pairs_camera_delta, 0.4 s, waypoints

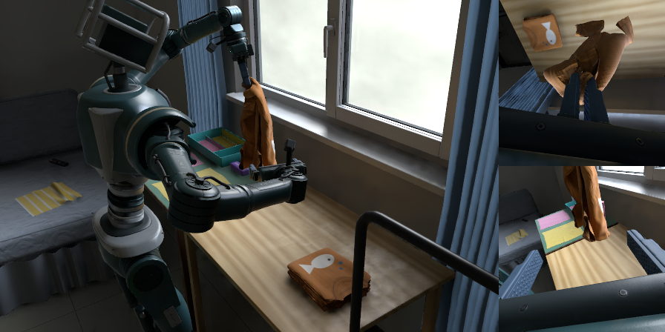R 67 -1 1230, -16 -24 96, 98 -14 13, 110. L -9 -271 1439, 25 94 25, -9 -23 97, 7. Base. Camera 1674, -5 -90 -42

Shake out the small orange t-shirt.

R: position x=+0 y=+1 z=-1 rotation rx=+0.5 ry=+0.5 rz=+1.3 | L: position x=+1 y=-3 z=-1 rotation rx=-0.4 ry=+0.1 rz=-0.1 grip=-2 | base forward=+0 left=+0 turn_left=+0.0
